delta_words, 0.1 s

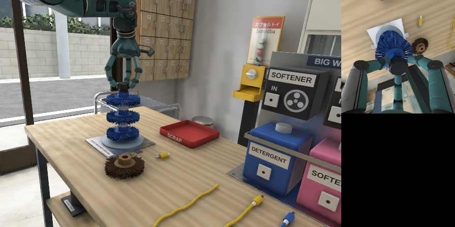R -148 148 776, -1 97 -23, -5 -23 -97, 47, tips 0 -30 152, 29 17 152, -28 16 152. Base. Camera 366, 2 30 95, 100 -7 0

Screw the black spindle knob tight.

R up 1 ccw 26 open 8t500492500i501501500m497502500 B500500500
